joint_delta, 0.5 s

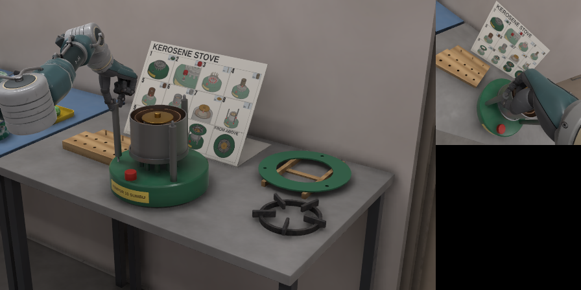R joints 64 97 -55 125 79 -62 34, 440 -351 228, 3 4 -100, 100 -2 3, 5, tips 15 32 124, 16 59 125, 6 45 63, -10 43 56, -22 42 51. Torso joints 619. Base. Camera -745 -1508 840, 75 53 -40, 58 -81 1

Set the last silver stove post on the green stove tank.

R495506493504496512502495t501512497i502488496m500500500r500499500l500500500 B500500500
